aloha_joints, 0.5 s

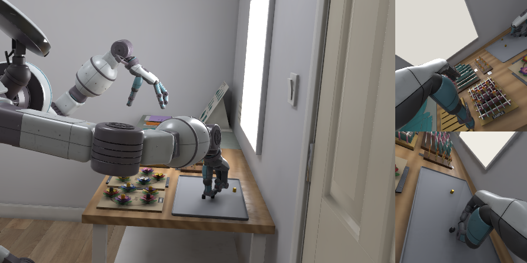R joints 122 25 -92 91 79 -50 12, 799 122 12, 0 0 -100, 54 84 0, 0, tips 24 44 133, 27 71 136, 9 54 91. L joints 23 67 58 117 79 -101 7, 501 623 242, 0 0 -100, -100 0 0, 119, tips 21 14 152, 30 -130 154, 6 -130 154. Torso joints 274. Camera 742 -1548 538, -1 98 -18, 100 2 7
[0.400, 1.169, 1.006, 2.042, 1.382, -1.756, 0.126, 1.00, 0.021, 0.014, 0.152, 0.030, -0.130, 0.154, 0.006, -0.130, 0.154, 2.137, 0.428, -1.613, 1.591, 1.379, -0.866, 0.213, 0.00, 0.024, 0.044, 0.133, 0.027, 0.071, 0.136, 0.009, 0.054, 0.091, 0.274]

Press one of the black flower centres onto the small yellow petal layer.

[0.400, 1.169, 1.006, 2.042, 1.382, -1.756, 0.126, 1.00, 0.021, 0.013, 0.152, 0.030, -0.130, 0.154, 0.006, -0.130, 0.154, 2.137, 0.428, -1.613, 1.591, 1.379, -0.866, 0.213, 0.00, 0.025, 0.049, 0.131, 0.028, 0.065, 0.133, 0.009, 0.054, 0.083, 0.274]
